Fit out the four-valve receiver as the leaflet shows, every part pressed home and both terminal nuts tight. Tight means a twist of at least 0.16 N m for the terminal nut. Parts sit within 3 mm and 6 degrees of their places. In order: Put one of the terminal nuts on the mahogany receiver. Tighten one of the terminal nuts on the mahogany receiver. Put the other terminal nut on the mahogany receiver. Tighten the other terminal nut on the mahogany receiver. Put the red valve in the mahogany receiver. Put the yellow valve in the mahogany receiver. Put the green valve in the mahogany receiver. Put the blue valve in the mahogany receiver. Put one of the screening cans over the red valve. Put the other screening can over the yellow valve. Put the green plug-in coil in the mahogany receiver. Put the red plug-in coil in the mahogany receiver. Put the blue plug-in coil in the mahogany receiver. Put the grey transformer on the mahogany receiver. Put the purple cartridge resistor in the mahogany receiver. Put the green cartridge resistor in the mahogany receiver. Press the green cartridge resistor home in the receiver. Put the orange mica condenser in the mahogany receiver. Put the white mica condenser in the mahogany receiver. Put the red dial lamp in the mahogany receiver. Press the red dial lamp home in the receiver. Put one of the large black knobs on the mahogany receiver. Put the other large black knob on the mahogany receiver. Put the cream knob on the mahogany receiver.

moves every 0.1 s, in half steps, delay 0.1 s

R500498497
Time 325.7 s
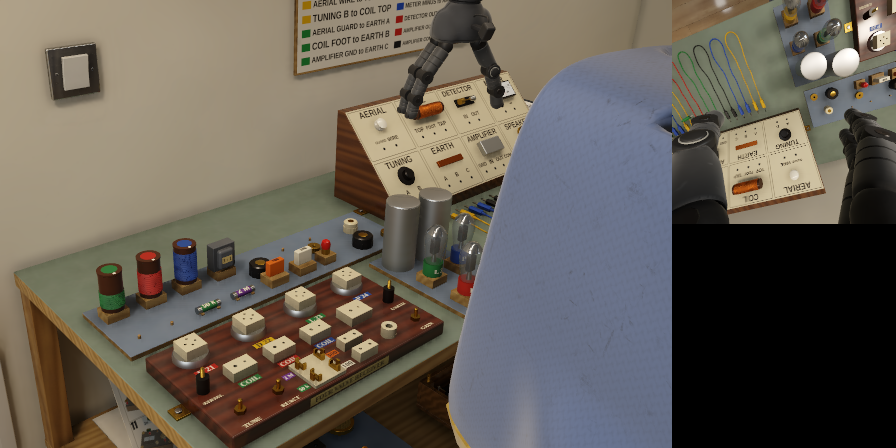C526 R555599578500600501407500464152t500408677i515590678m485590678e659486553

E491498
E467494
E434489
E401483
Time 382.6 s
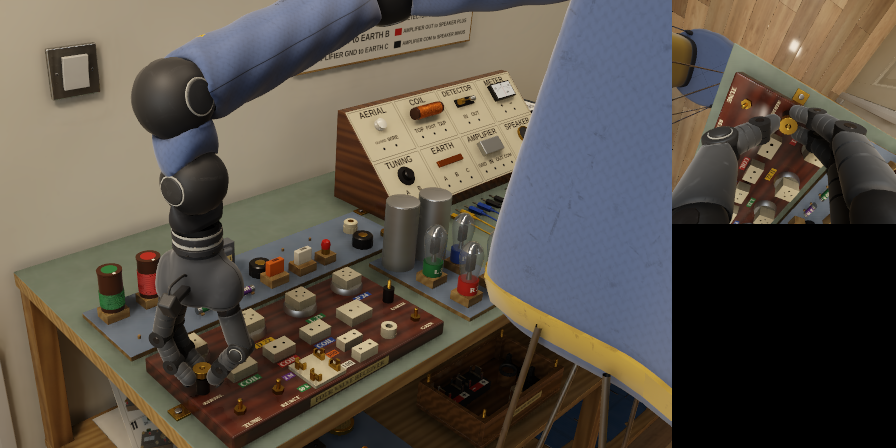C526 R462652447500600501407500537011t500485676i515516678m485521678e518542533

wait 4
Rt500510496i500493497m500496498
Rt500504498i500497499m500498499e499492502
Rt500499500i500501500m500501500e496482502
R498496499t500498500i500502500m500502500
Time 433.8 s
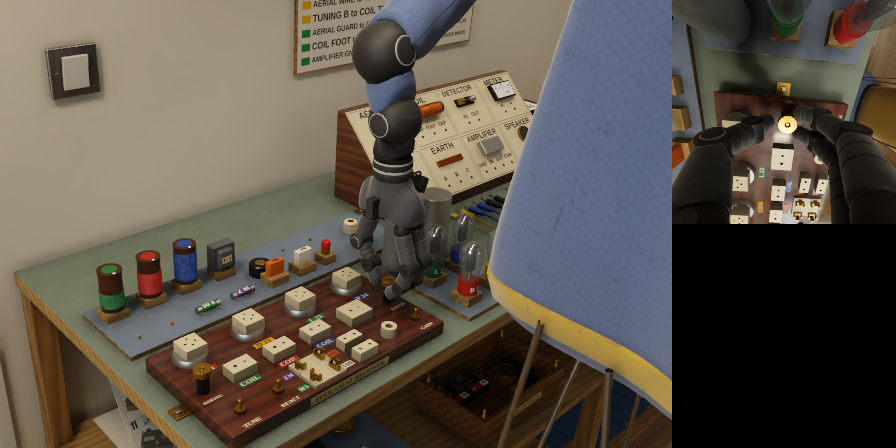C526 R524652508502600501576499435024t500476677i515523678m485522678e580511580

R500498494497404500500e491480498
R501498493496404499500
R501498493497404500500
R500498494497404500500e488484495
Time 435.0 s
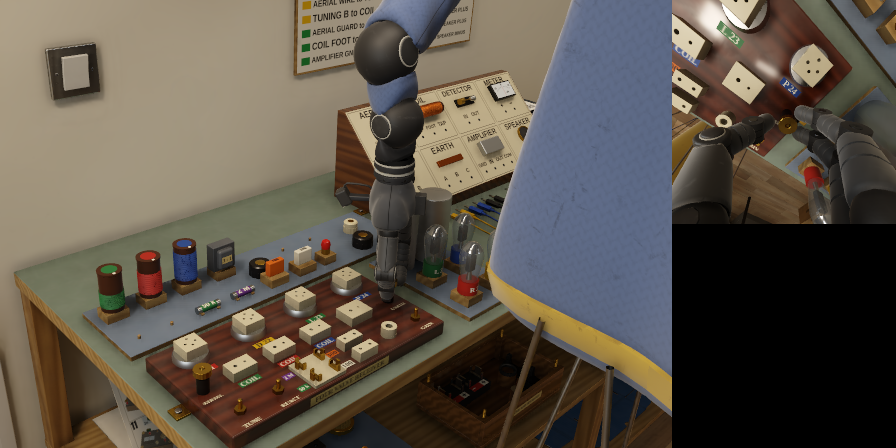C526 R525651507503600501509498600024t500476677i515523678m485523678e570498575

R504498498497404500500e500482497
R504498498498422499500
R501496498498460499500
hold
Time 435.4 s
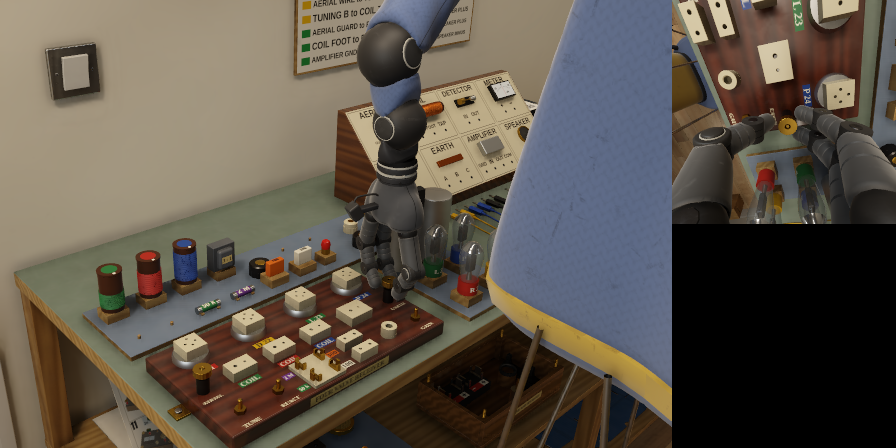C526 R526651507502600502450500586024t500476677i515523678m485523678e567494574

hold
hold
Rt500505500i500495500m500496500
hold
Rt500505500i500495500m500496500
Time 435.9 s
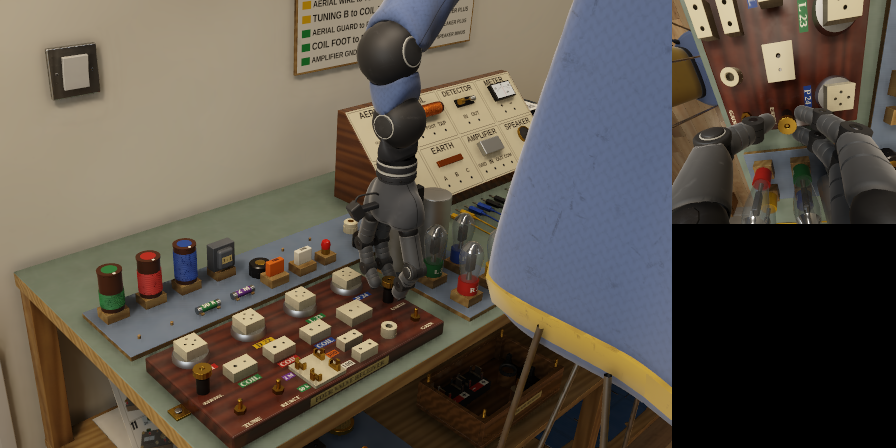C526 R526651507502600501448500586022t500477677i515522678m485522678e568494574

Rt500505500i500499500m500501500
Rt500502499i500498499m500499499
Rt500506497i500495498m500495498
Rt500509496i500492497m500491497
Rt500507497i500494498m500493498
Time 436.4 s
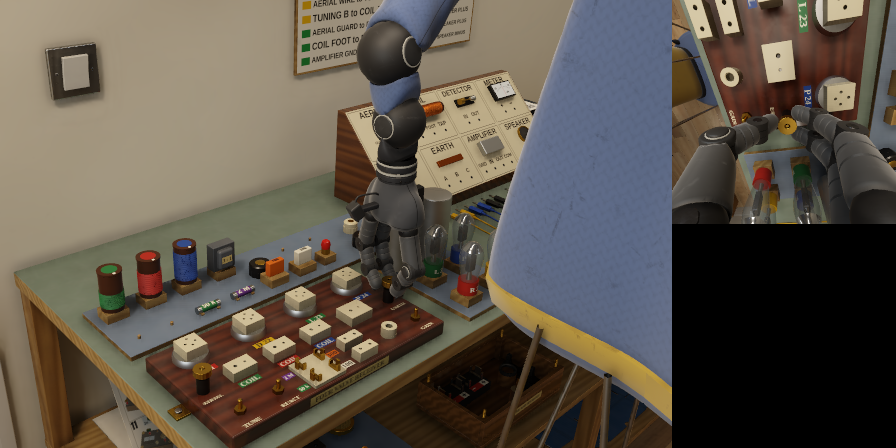C526 R526651507502600501448500586014t500482676i515518678m485520678e568494574

R498498496500518500500e519524511
R497498495502556501500e556580529
R498498496503586500500m500493498e559586529
R498498499503596500500t500508497m500491497
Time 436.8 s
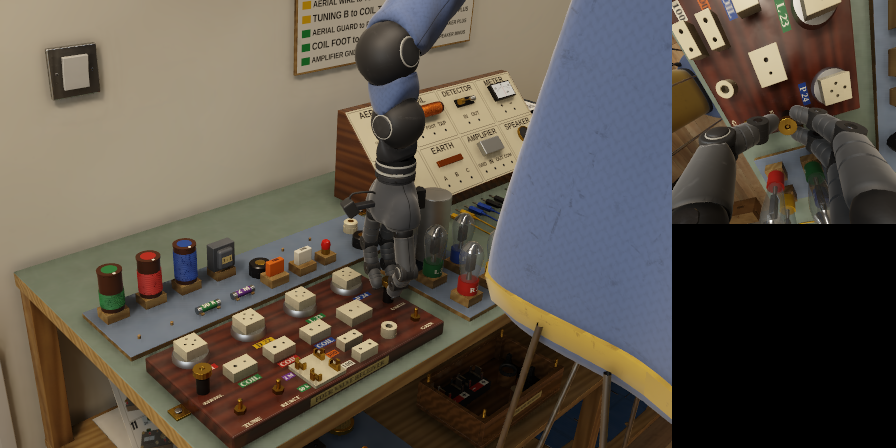C526 R525652506502600501474500596013t500483676i515517677m485520678e573501577

R497498497504596501500t500509497i500494498m500490497
R497498497504598501500
R497498497504596501500e513520503
R498498499503598500500i500493498m500489497
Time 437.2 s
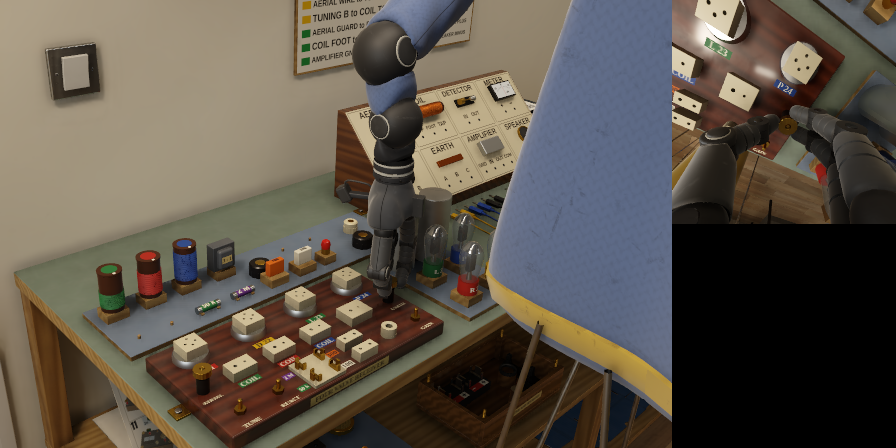C526 R525652507502600501544498590012t500483676i515517677m485520678e578510579

R498498499503598500500e515518504
R498498499504596501500
R498498499504598501500e515518504
R498498499502598501500
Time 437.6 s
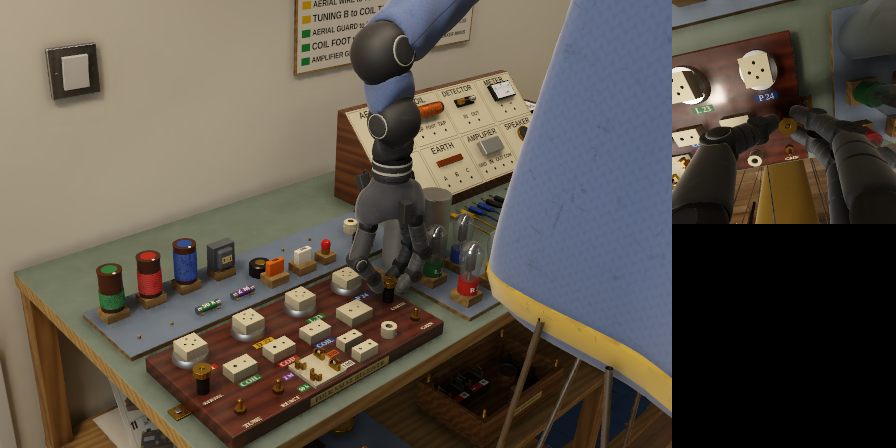C526 R524652508503600501592497538012t500483676i515516678m485519678e580513580

R498498499502596501500
R500498497504596501500e513518503
R500498497504596501500
R500498497503598500500e515512504
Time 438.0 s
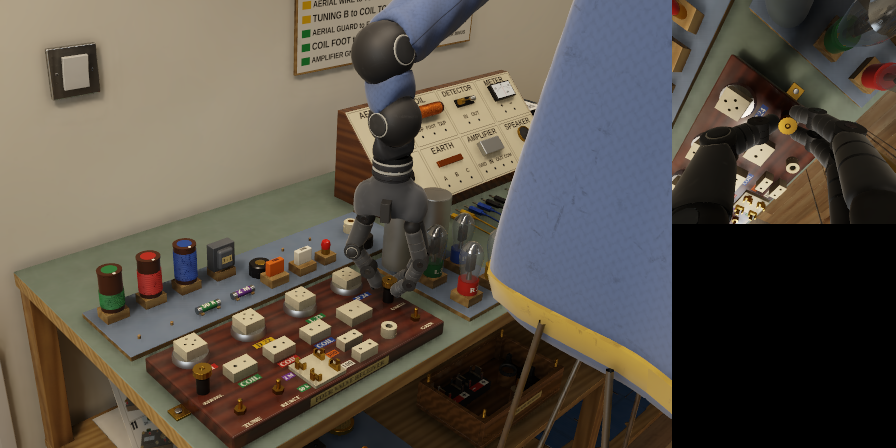C526 R524652508502600501595498468012t500483676i515517678m485519678e583517580

R501498498503598500500e510504503
R500498497504594501500e505496504
R500498497504594501500
R500498497502594501500
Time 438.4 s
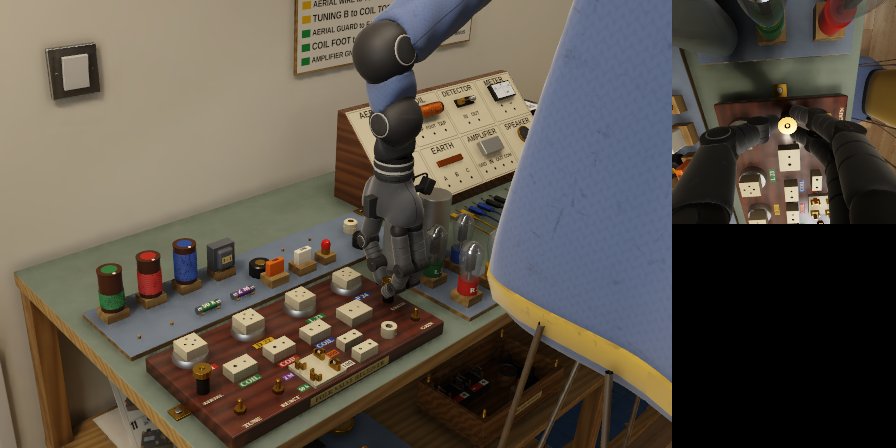C526 R525652509502600501550500414012t500483676i515516678m485519678e585518581

R500498497502596501500e520516504
R503498497504596501500
R501498496504598501500
R501498496503598500500e516518503
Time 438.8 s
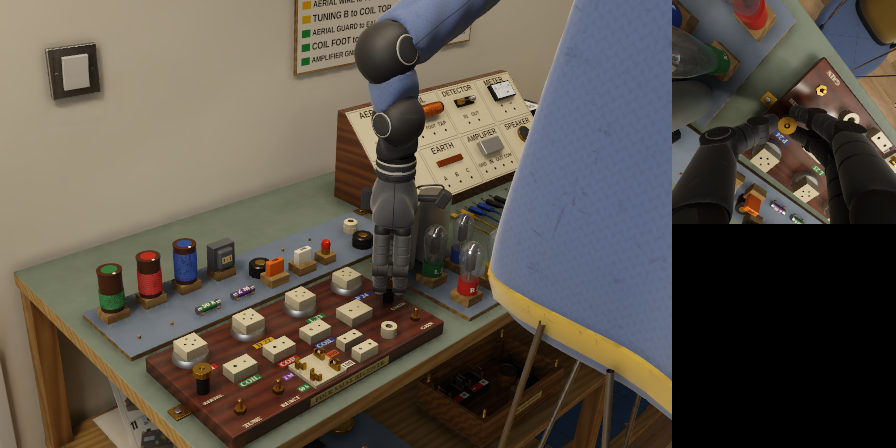C526 R526652509502600501481502402012t500483676i515516678m485518678e587521581

R501498496503598500500
R501498496503596500500e512512502
R501498496504596501500
R500498494504598501500
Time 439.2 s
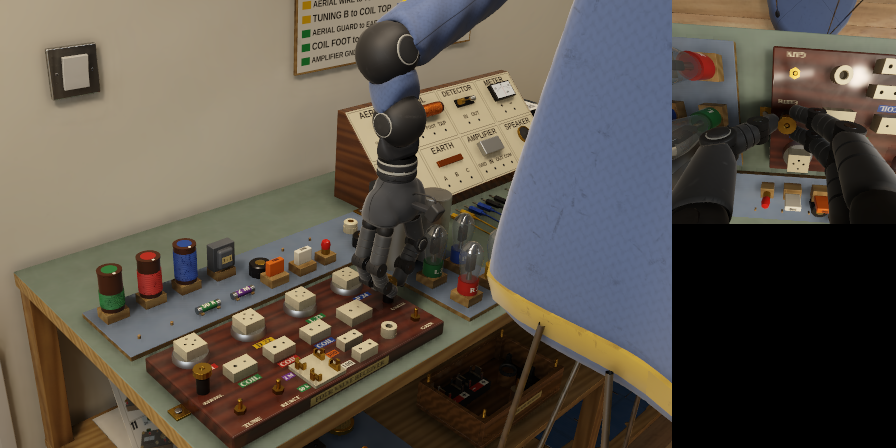C526 R526652508503600501421503439012t500482676i515516678m485518678e589525581

R500498494503598500500e512514502
R500498494502596501500t500511496i500494498m500492497
R500498494504596501500
R500498494504596501500e506512500
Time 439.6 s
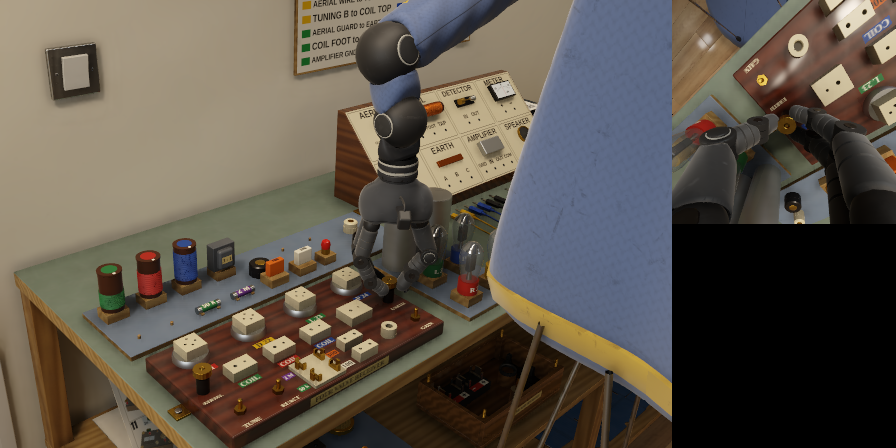C526 R526652508502600501400502508012t500482676i515516678m485518678e591528581

R497498495503586500500
R498498496502552501500
hold
R500498497500502500500
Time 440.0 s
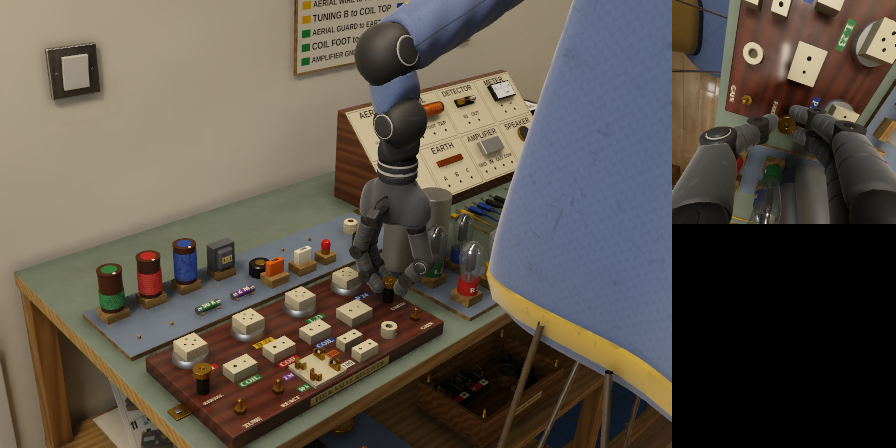C526 R526652507502600501416501555012t500482676i515516678m485518678e591530581

hold
hold
Rt500507497i500496499m500494498
Rt500502499i500499499m500498499e500486503
Rt500499500i500501500m500501500
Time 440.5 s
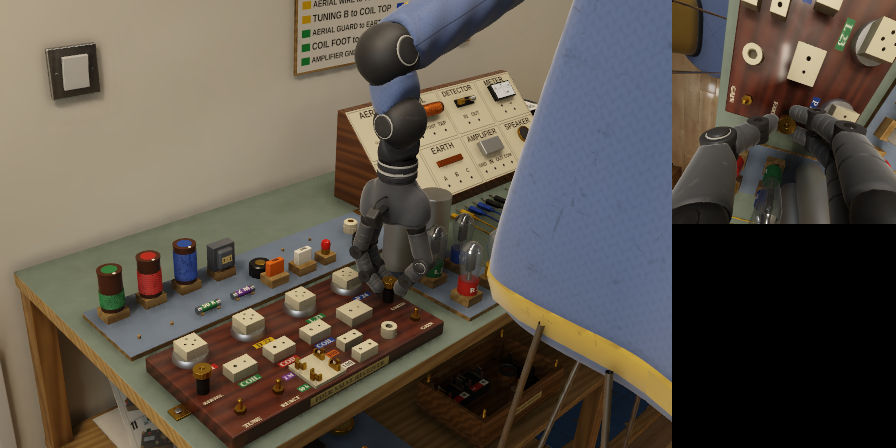C526 R526652507502600501416501555012t500482676i515516678m485518678e591530581

R500498497t500498500i500502500m500502500
Rt500497500i500503500m500503500e500492500
Rt500497500i500504500m500503500
Rm500503500
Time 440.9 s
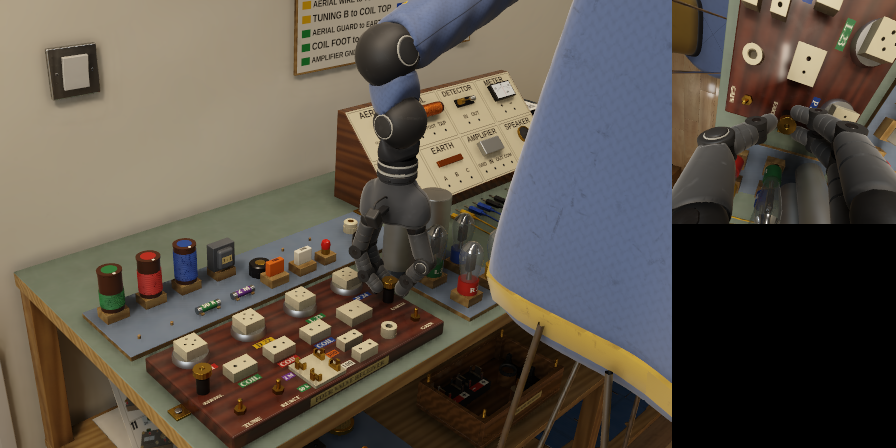C526 R526652507502600501416501555017t500480677i515518678m485520678e590528581

Rt500498500m500501500
Ri500502500
Re500492500
Rt500499500
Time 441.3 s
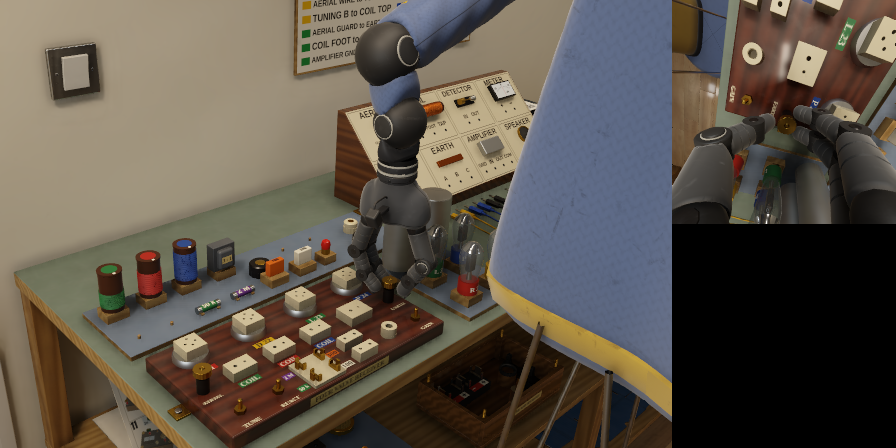C526 R526652507502600501416501555022t500477677i515522678m485523678e589527581

Re502490501
R500496497500490500500
R501498498498456499500
R502498501498422499500e503488503
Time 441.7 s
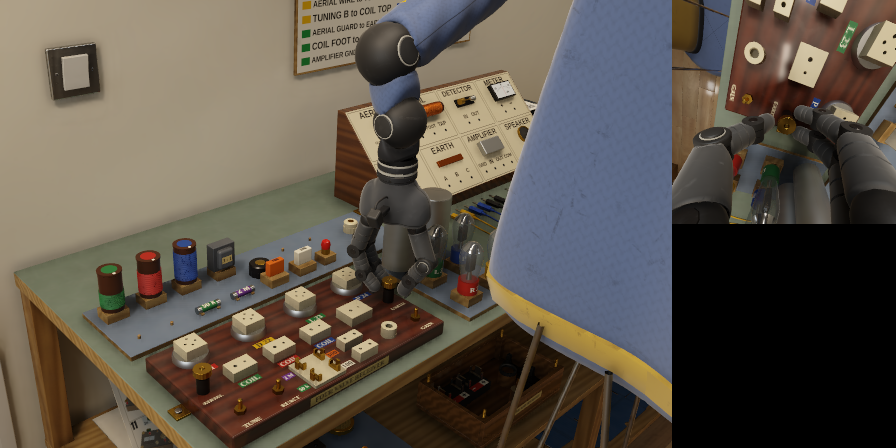C526 R526652507502600501413502548023t500476677i515522678m485523678e588525581

R502498501497408500500
R500498500497406500500e503482503
R500498500498406499500
R497496500498404499500
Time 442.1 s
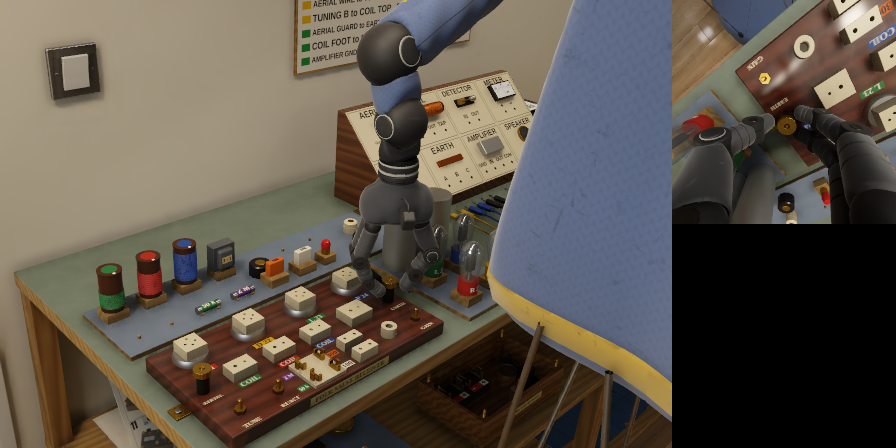C526 R526652508502600501402502482024t500476677i515522678m485523678e588522581

R497498500498406499500e500486503
R499498502498408499500
R498498499498410499500
R497496497497412500500e507502501
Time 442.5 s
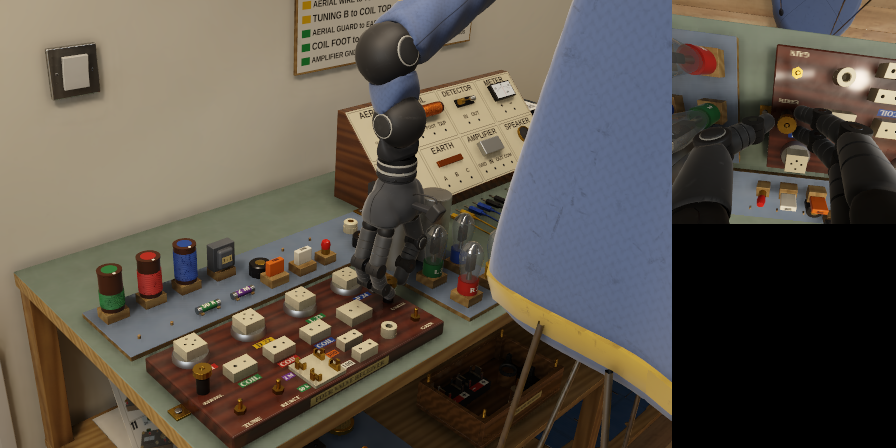C526 R526652509502600501437503423024t500476677i515522678m485523678e586519581

R496496499497410500500
R497498500498408499500
R497498497498406499500e493484499
R497498495498406499500
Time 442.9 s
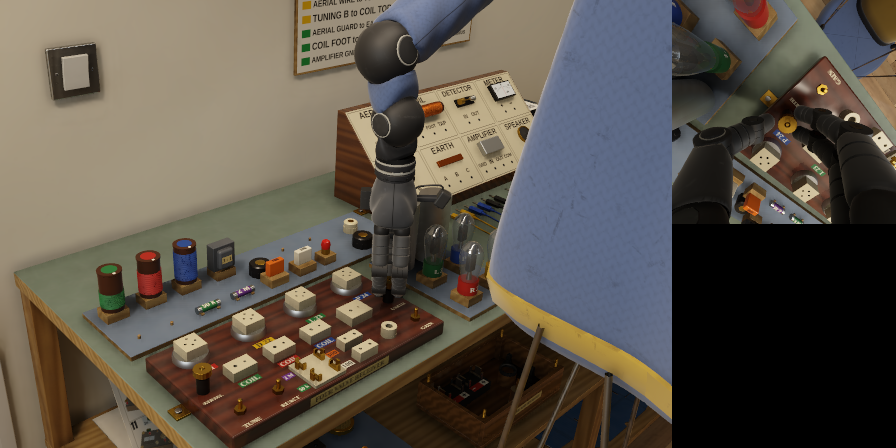C526 R525652509502600501500501400024t500476677i515522678m485523678e585518581

R495498496498406499500
R497498495497404500500e494484498
R498496496496402499500
R498496496498402499500
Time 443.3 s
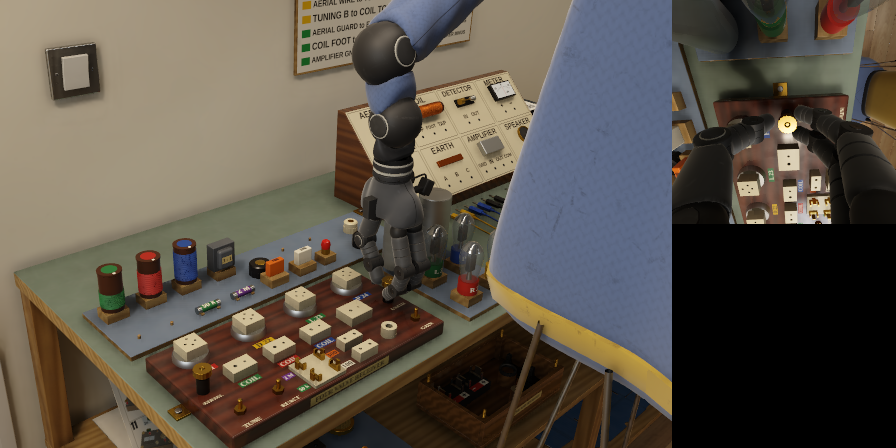C526 R525652508502600501566499425024t500476677i515522678m485523678e582514580

R498498493498402499500e488486498
R498498493497402500500
R500498494496400499500e493480499
R501496493497400500500
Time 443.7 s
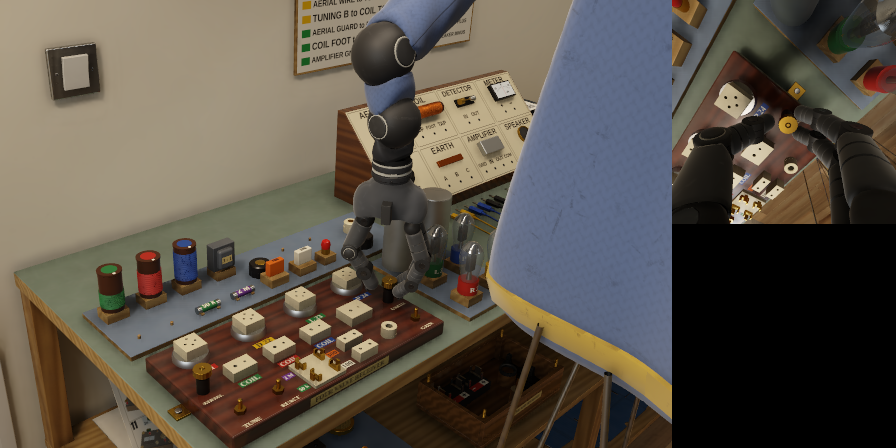C526 R524652508502600501599498489024t500476677i515522678m485523678e579511579

R501498493498402499500
R500498494498402499500e488482495
R501498496497402500500
R504498495496402499500e493480496
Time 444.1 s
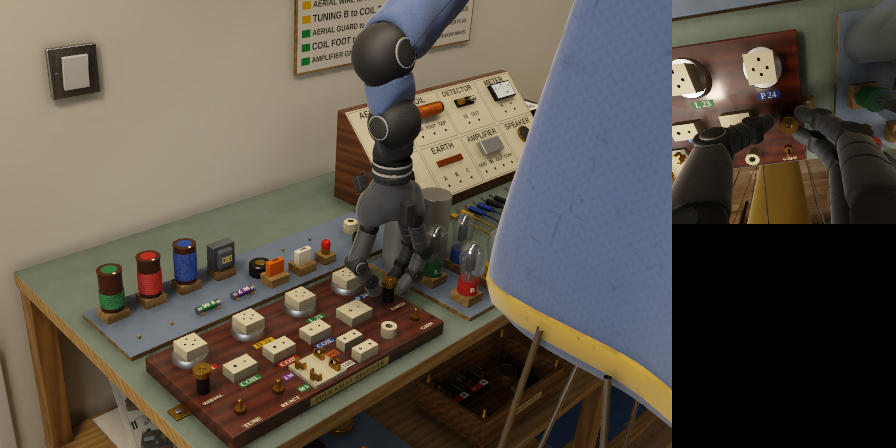C526 R524652507502600501580497560024t500476677i515523678m485523678e575506578

R503496497498402499500
R503498497498402499500
R504498495496404499500e497484497
R505496497496406499500
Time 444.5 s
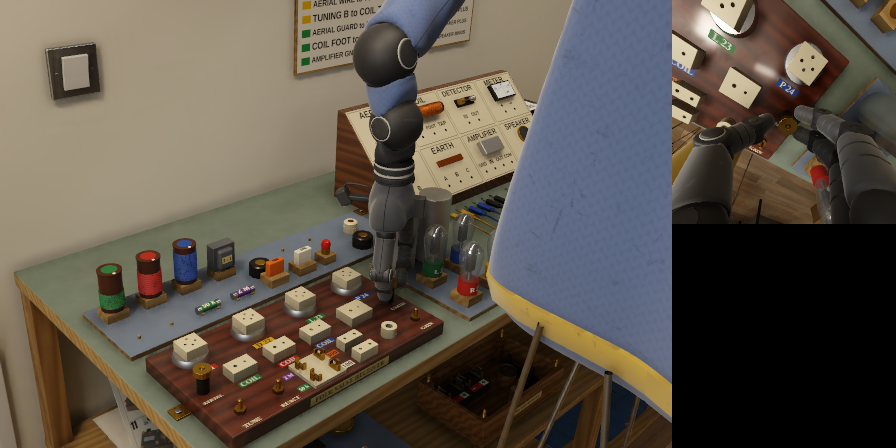C526 R525652507503600501519498598024t500476677i515523678m485523678e572502577

R504498498497406500500
R503498497497410500500e490480494
R501496498498442499500
R500496497500478500500
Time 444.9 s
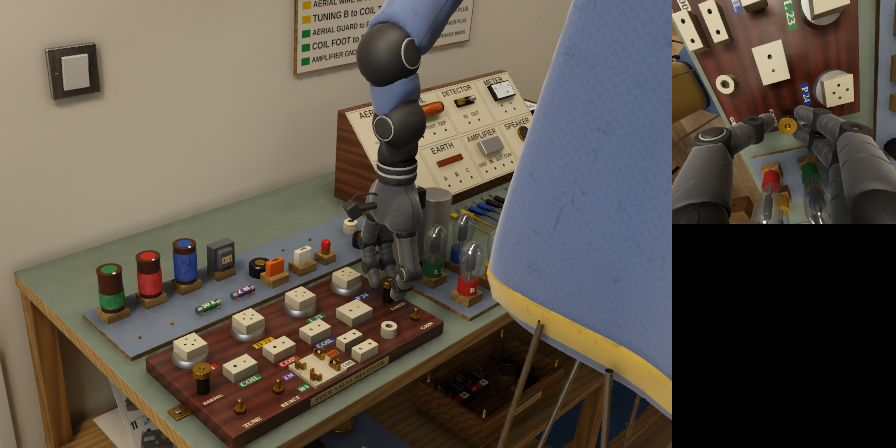C526 R526652507502600501454500589024t500476677i515523678m485523678e570497575

hold
hold
R500498497t500504500i500498500m500497500
Rt500505500i500496500m500495500
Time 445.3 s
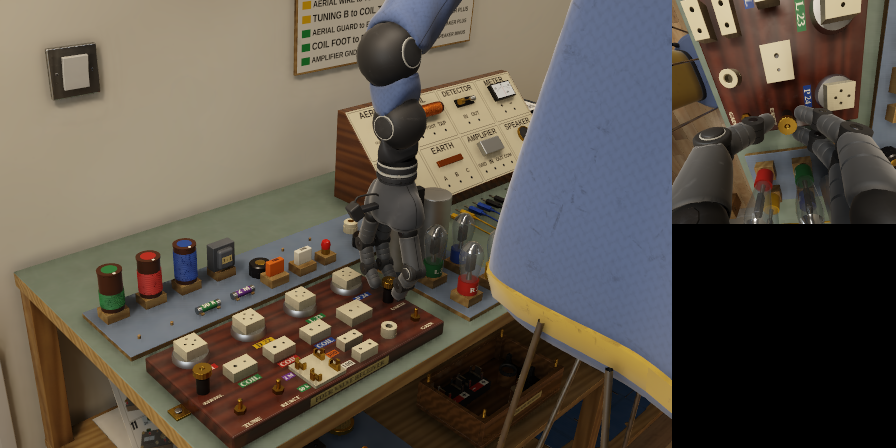C526 R526652507502600501451500587023t500476677i515523678m485522678e569496575

Rt500505500
Rt500505500i500496500m500501500
Rt500505500i500496501m500501500
Rt500501500i500499501
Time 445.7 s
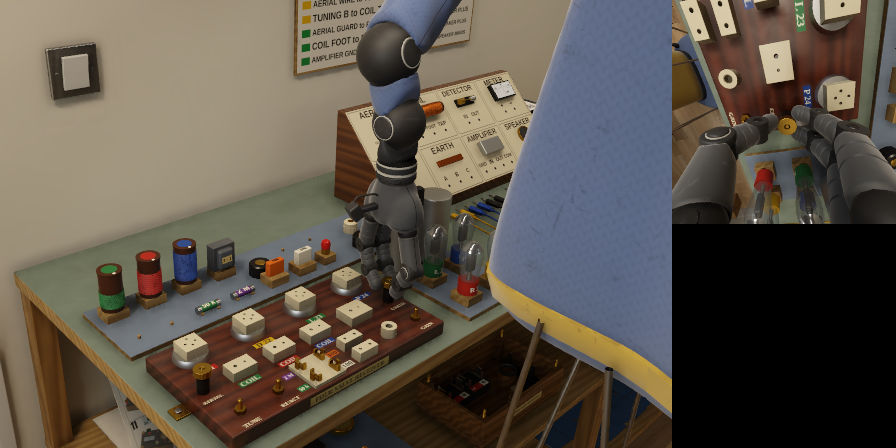C526 R526652507502600501451500587015t500482677i515519678m485521678e569496575

Rt500507497i500495498m500492498
Rt500513494i500490495m500486496
R500498497500504500500t500515493i500489495m500486495e512514505
R498498496500536500500t500515493i500489495m500487495e536544517
R498496496503572500500t500515494i500489496e541554519
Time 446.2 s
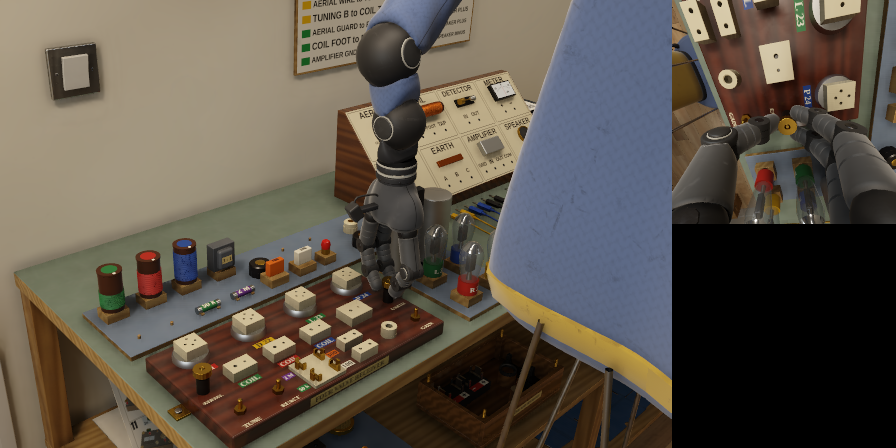C526 R526652507502600501452500588011t500484676i515517677m485519678e570497575

R497496497504592501500t500515494i500488496m500486496
R495496496504596501500t500518492i500487495m500485495
R497496497503596500500t500521490i500484493m500483493e512516507
R496496499502596501500
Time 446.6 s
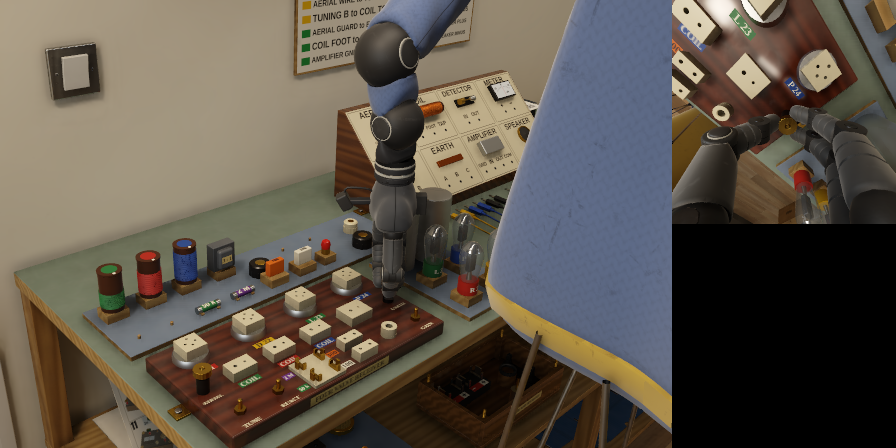C526 R525652507502600501512499599010t500485676i515517678m485518678e575506578

R496498499504594501500
R498496499504594501500e516518509
R498496499504596501500
R498496499503594500500
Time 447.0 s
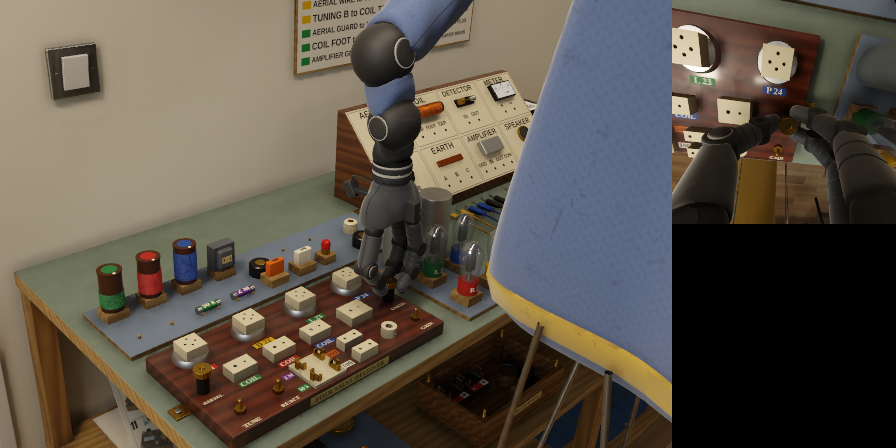C526 R524652507502600501574497567010t500485676i515517677m485518678e578510579

R500496500503596500500e517518504
R500496500504596501500
R501496498504594501500e516514506
R501496498503594503500
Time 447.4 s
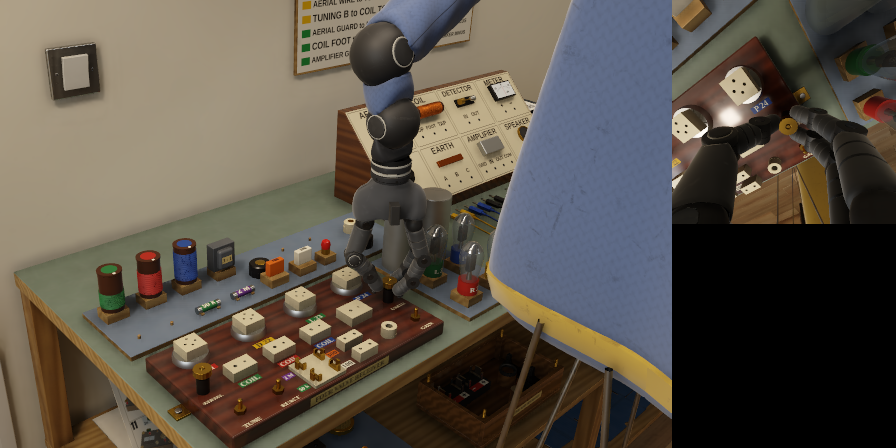C526 R524652508503600501600497502010t500485676i515517677m485518678e581514580

R501496498502596501500
R501496498503594500500e519518505
R503496497503594500500
R501496496503596500500e513512503
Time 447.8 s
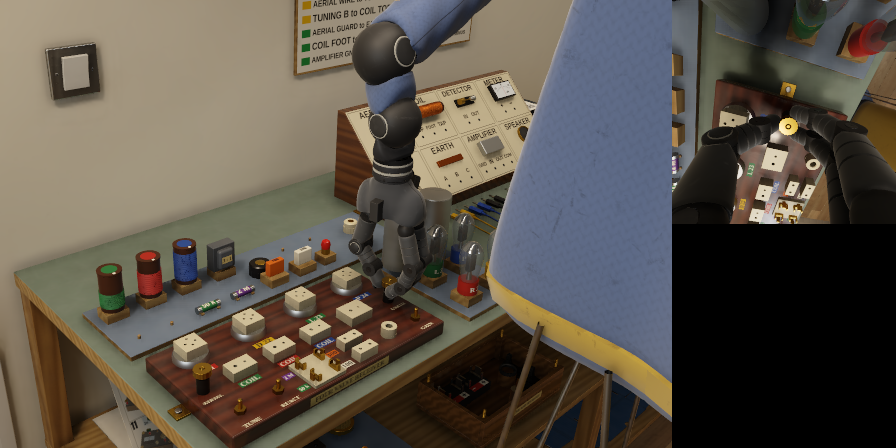C526 R525652509502600501577499436010t500485676i515517677m485518678e584518581

R501496496503596500500e503494503
R501496496503592500500
R501496496504592501500e510506503
R501496496504594501500
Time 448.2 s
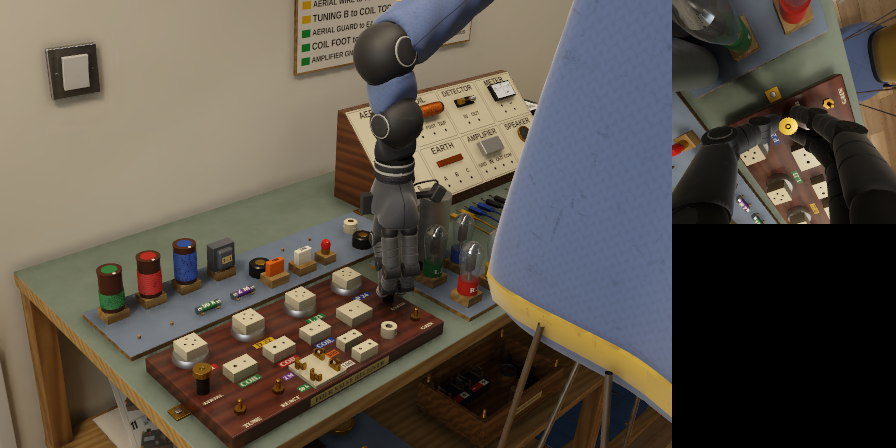C526 R525652509503600501516501401009t500485676i515517677m485518677e586519581

R500496494502592501500
R500496494502576501500e517514504
R500496494502556501500
R498496496502544501500
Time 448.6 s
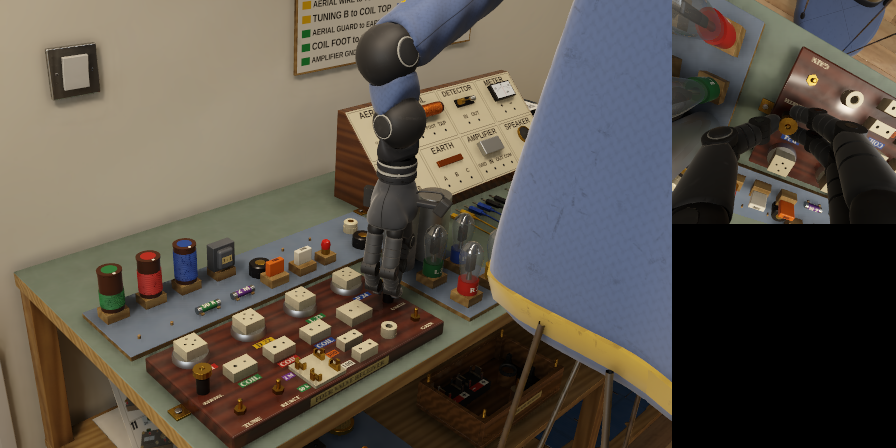C526 R526652509502600501453502412009t500485676i515517677m485518677e588522581

R498494496500540500500e507500501
R498496496500540500500
R497496495502540501500
R498494496502540501500
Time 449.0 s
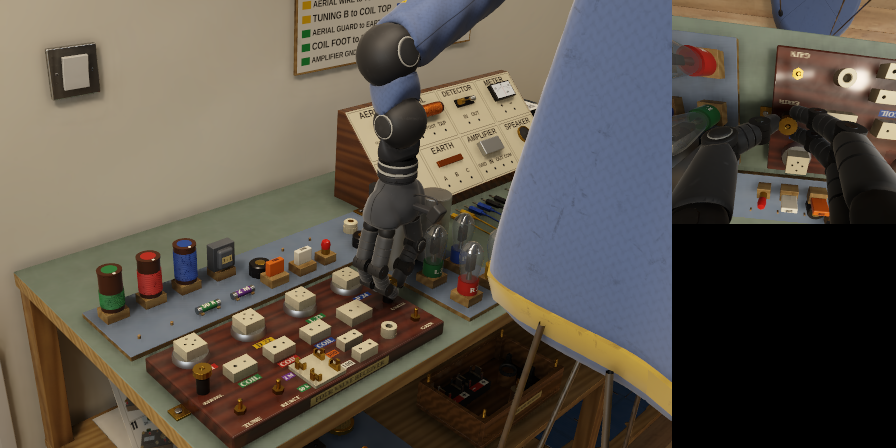C526 R526652509502600501427502432009t500485676i515517677m485518677e589523581

R498496496500540500500
R498496496501542498500
R497494495503542500500
R497496495502540501500e507504501
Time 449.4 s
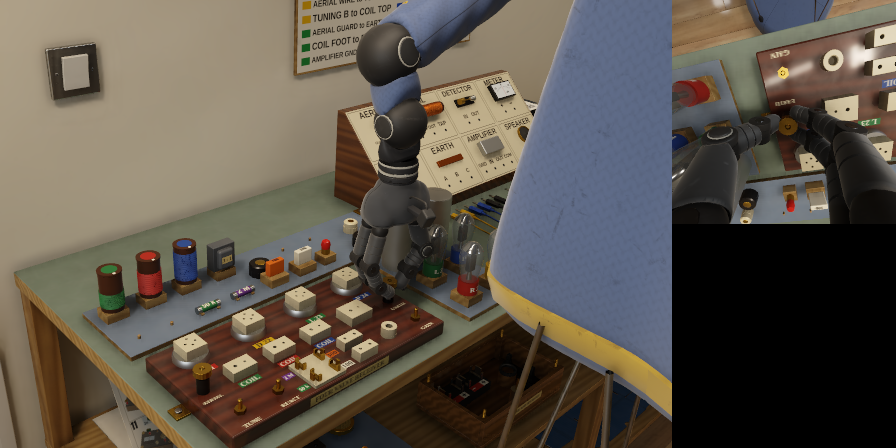C526 R527652508503600501410503457009t500485676i515517677m485518677e589525581

R498496496502540501500
R498494496502540501500
R498496496502540501500
R497496497502540501500e500492500
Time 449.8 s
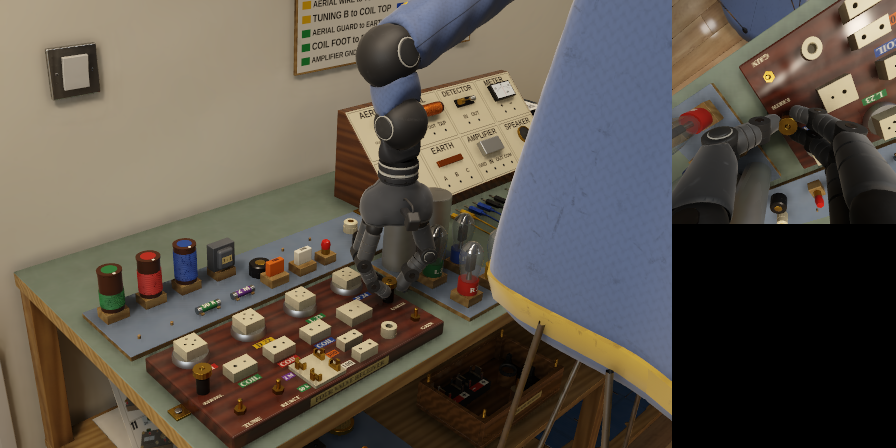C526 R527652508503600501401503487009t500485676i515516677m485518677e590527581

R497494497502542501500e493480499
R495494496502542501500
R497494497500540500500
R497496497500540500500
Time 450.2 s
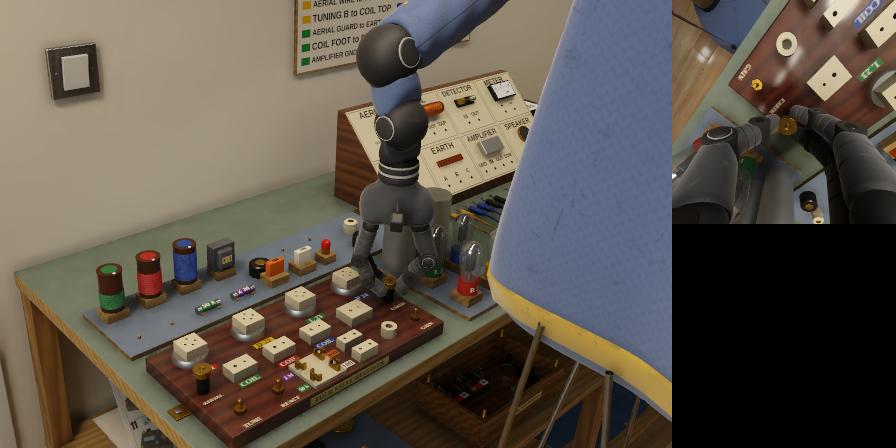C526 R527652507502600501402502518009t500485676i515516677m485518677e589525581

R497496497502540501500
R497494497503540500500e506502502
R497496497503540500500
R497496497502528501500
